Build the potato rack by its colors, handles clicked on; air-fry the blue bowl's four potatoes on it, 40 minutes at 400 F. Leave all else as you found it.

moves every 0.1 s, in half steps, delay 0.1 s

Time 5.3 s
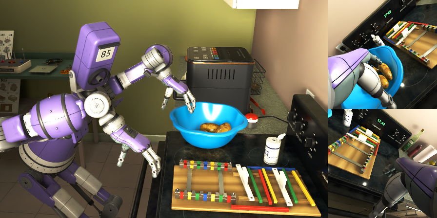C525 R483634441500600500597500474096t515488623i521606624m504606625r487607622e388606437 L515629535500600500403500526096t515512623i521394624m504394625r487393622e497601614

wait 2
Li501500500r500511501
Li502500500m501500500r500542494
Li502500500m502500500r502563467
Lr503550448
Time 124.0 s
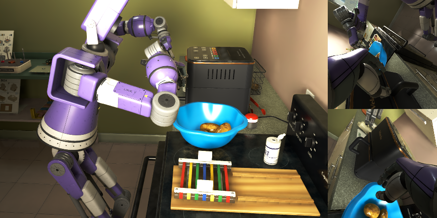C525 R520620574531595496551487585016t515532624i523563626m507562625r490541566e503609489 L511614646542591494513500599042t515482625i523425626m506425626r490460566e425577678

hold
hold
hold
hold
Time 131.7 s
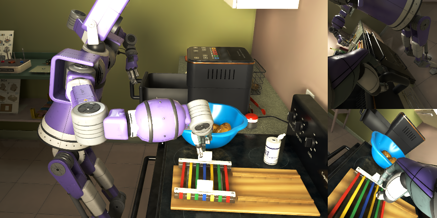C525 R533640463509599506515493599016t515532624i523563626m507562625r490541566e457593432 L461639647526596498507500600014t513471624i522443625m505441625r490457556e389562659

R509510422497494508500
R506504450497496506500 Lt508468487m500517491
R502502476
hold
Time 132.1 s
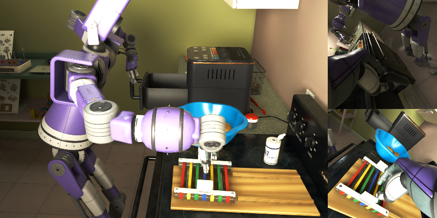C525 R535641449504600506512493599016t515532624i523563626m507562625r490541566e463593434 L461639647526596498507500600013t513471624i522443625m506441625r490457556e389562659

R498500500
hold
L498500500500500500500
hold
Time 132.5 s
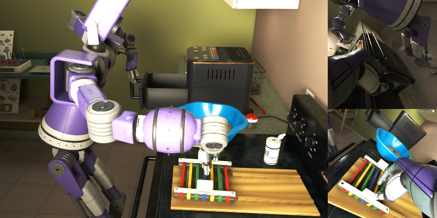C525 R535641448504600505512494599016t515532624i523563626m507562625r490541566e463593434 L462640647526596498507500600013t514471624i522444625m507441625r490457556e389562659

hold
hold
L498500500500500500500
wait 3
Lt507469488
Lt503485495i500507497m499508496
Lt500501500i500499500m500500501
Lm500499500
Lt500501500i499498500m500498500
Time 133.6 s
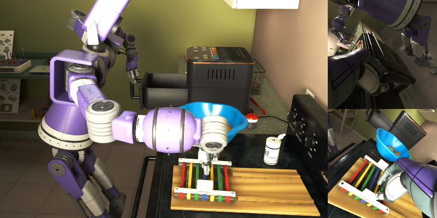C525 R535641448504600505512494599016t515532624i523563626m507562625r490541566e463593434 L462639647527596498507500600016t514473624i522442625m507440626r490457556e389562659

Lt500501500i500498500m500498499
Lt500502500i500497500m500497500
Lt501507500i500489500m500491500r500502504
Lt501507500i501488500m500490500r500501505
